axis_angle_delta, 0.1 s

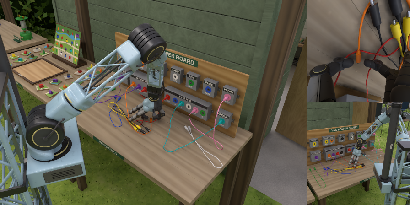R 610 361 12, -1 25 -97, -96 28 9, 26, tips 0 -26 158, 30 124 157, 0 24 160, -30 124 157. Base. Camera 178 -888 985, 29 79 -54, 94 -34 1

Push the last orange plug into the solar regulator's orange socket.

position: 0.0 0.0 -0.4; rotation: 0.19 -0.69 -0.69 0.1; thumb: 0.0 0.0 0.0; index: 0.0 0.0 0.0; middle: 0.0 0.0 0.0; ring: 0.0 0.0 0.0
base: 0.0 0.0 0.0
